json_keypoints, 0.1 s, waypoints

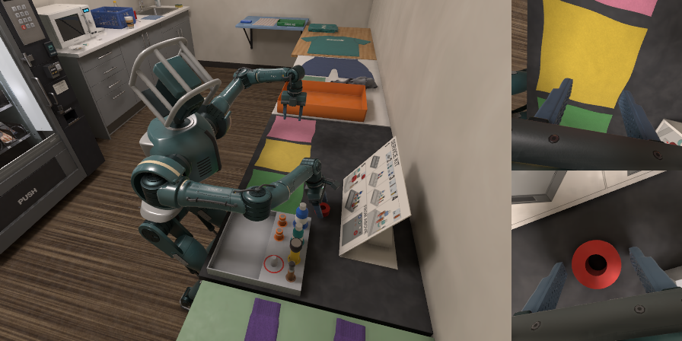R 566 43 26, 33 -3 -94, -13 -99 -2, 81. L 378 421 209, 0 -1 -100, 100 1 0, 60. Base. Camera 505 -765 863, -20 74 -64, 97 24 -2
{"right": {"points": [526.8, 46.2, 139.4, 572.9, 92.6, 26.9, 559.6, -7.1, 25.3]}, "left": {"points": [378.1, 421.7, 329.3, 417.7, 421.0, 209.1, 337.6, 420.1, 209.4]}, "base": [0.0, 0.0, 0.000]}

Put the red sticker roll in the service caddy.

{"right": {"points": [528.1, 46.2, 133.3, 574.3, 92.7, 21.0, 561.0, -6.9, 19.3]}, "left": {"points": [377.7, 422.4, 329.1, 417.5, 421.4, 209.0, 337.4, 420.1, 209.2]}, "base": [-0.4, 0.1, 0.000]}
